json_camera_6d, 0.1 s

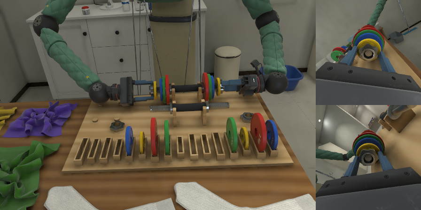R -30 -59 1101, 100 -5 -6, 4 97 -25, 55. L 259 -75 1085, -100 6 5, 6 23 97, 63. Camera 613, -7 -84 -54
{"right": {"position": [-0.030, -0.059, 1.101], "rotation": [-0.067, -0.245, -0.967, 0.035, 0.968, -0.248], "gripper": 0.055}, "left": {"position": [0.259, -0.075, 1.085], "rotation": [-0.043, -0.971, 0.236, 0.064, 0.234, 0.970], "gripper": 0.063}}

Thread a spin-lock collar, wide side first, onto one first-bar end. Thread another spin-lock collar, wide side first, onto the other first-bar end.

{"right": {"position": [-0.026, -0.060, 1.100], "rotation": [-0.061, -0.129, -0.990, 0.042, 0.990, -0.132], "gripper": 0.070}, "left": {"position": [0.257, -0.075, 1.085], "rotation": [-0.022, -0.913, 0.408, 0.071, 0.406, 0.911], "gripper": 0.070}}
